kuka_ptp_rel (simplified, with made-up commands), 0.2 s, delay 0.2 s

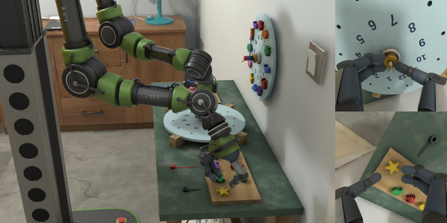R joints 19 -1 90 -27 -53 -139, 489 -411 49, 5 -5 -100, -63 77 -7, 39, tips 0 -28 129, 12 27 130, -12 27 130. L joints -37 14 72 -40 -90 -84, 499 -1 52, 0 0 -100, 54 84 0, 16, tips 0 15 125, 12 -19 132, -12 -16 132. Torso joints 746. Base. Camera 277 -1315 728, 6 89 -44, 100 -7 -1

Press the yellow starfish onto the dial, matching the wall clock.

R: PTP_REL {A1 -0.03, A2 -0.04, A3 0.06, A4 -0.03, A5 -0.03, A6 0.03}
R: GRIP(38.7)
L: PTP_REL {A1 0.04, A2 -0.16, A3 0.21, A4 0.05, A5 0.37, A6 -0.48}
L: GRIP(0.4)
L: SET_thumb({thumb_x 0.0, thumb_y -0.9, thumb_z -0.2})
L: SET_index({index_x 0.0, index_y 1.4, index_z -0.6})
L: SET_middle({middle_x 0.0, middle_y 1.0, middle_z -0.8})
